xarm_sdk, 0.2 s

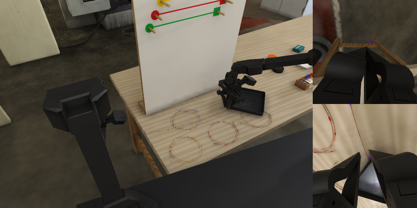R 432 -87 796, -4 2 -100, 100 4 -4, 18. L 416 506 832, 27 2 -96, 96 2 27, 0. Camera -156 424 1476, 71 -20 -67, -31 -95 -5
right.set_servo_cartesian([431.9, -87.1, 795.6, -177.9, -1.0, 92.0])
right.set_gripper_position(232)
left.set_servo_cartesian([416.3, 505.6, 832.0, 164.6, -1.0, 91.6])
left.set_gripper_position(0)

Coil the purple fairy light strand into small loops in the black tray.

right.set_servo_cartesian([432.0, -86.6, 791.4, -177.8, -0.9, 92.0])
left.set_servo_cartesian([416.4, 505.6, 832.1, 164.5, -1.0, 91.7])
